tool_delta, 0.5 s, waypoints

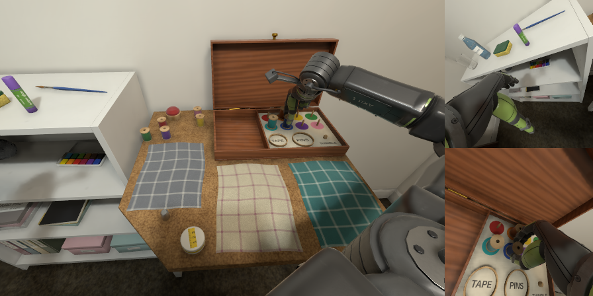R 222 366 539, -1 100 1, 20 -1 98, 23, tips 16 26 124, 24 65 125, 6 65 125, -10 43 56, -22 42 51. L -463 241 195, 0 100 0, 52 0 -85, 96, tips 15 12 123, 21 -106 124, 4 -106 125, -13 -107 122, -28 -104 102. Base. Head -31 43. Camera 427, 0 68 73, 100 0 0

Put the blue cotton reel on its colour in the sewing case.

R500500500500500500513t500494500i500507500m500507500r500499502l501500500 L500500500 B500500500
